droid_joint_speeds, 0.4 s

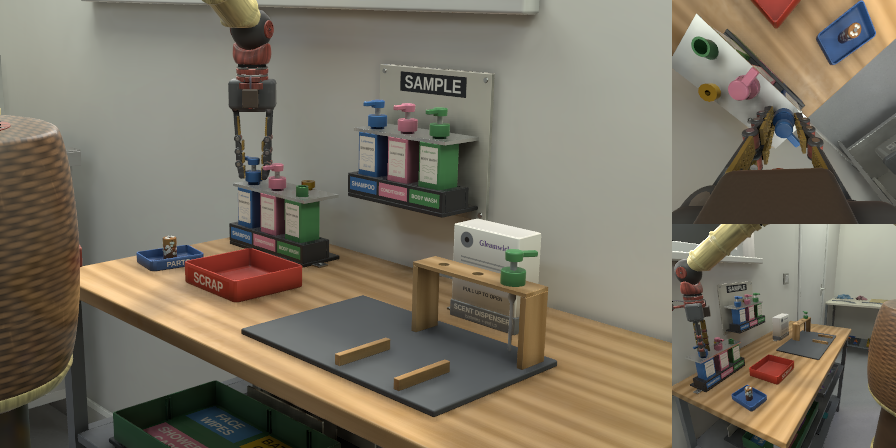R joints -37 63 14 47 0 56 156, 667 484 162, 0 -1 -100, -88 48 0, 33. Torso joints 422. Base. Camera -69 -1326 517, 44 87 -23, 89 -45 1

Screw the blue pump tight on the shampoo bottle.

[0.00, 0.01, -0.01, -0.02, 0.00, 0.01, 0.47, 0.80, 0.000, 0.000, 0.000, 0.000]
